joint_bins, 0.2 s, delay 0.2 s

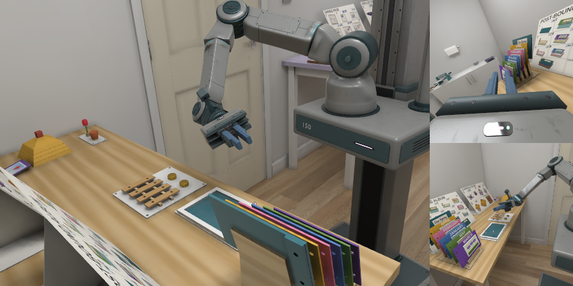R joints -114 -71 -124 117 48 50 52, 512 62 187, 22 98 2, 93 -20 -30, 15. Torso joints 541. Base. Camera 939 646 515, -47 -78 -41, -83 55 -9

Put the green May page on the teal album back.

96 119 122 96 117 143 136 34 128 128 128 128
